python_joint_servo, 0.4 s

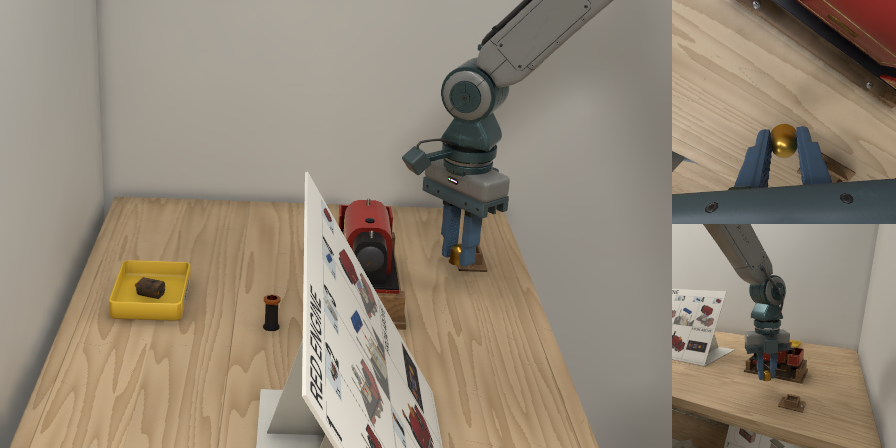R joints 70 41 16 101 -16 40 -65, 330 -448 875, 0 0 -100, 32 -95 0, 23. Torso joints 531. Camera 975 747 1499, -33 -85 -40, -94 34 5
arm.servo_j([1.229, 0.721, 0.272, 1.760, -0.278, 0.698, -1.137])
arm.gripper.move(0.023)
torso.move(0.531)

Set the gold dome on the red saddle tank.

arm.servo_j([1.321, 0.719, 0.511, 1.559, -0.402, 0.972, -1.826])
arm.gripper.move(0.013)
